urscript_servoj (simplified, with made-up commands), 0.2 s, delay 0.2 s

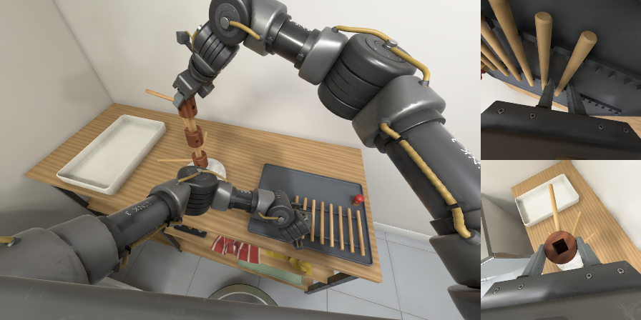R joints 98 -11 -77 59 -64 -4 97, 606 213 419, 29 58 -77, 90 -44 0, 57. L joints 56 -13 -106 73 -33 -62 -40, 468 -183 27, 60 -27 -75, 18 96 -20, 24. Torso joints 857. Base. Camera 126 6 728, 64 6 -77, 9 -100 0
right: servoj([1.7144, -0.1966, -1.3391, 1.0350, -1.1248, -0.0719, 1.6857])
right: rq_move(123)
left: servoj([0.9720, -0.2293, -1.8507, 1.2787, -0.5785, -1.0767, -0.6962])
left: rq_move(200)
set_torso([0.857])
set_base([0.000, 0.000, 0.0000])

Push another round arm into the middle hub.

right: servoj([1.7131, -0.2014, -1.3435, 1.0246, -1.1258, -0.0677, 1.6809])
right: rq_move(146)
left: servoj([0.9720, -0.2297, -1.8518, 1.2771, -0.5772, -1.0752, -0.6965])
left: rq_move(255)
set_base([0.000, 0.000, 0.0001])
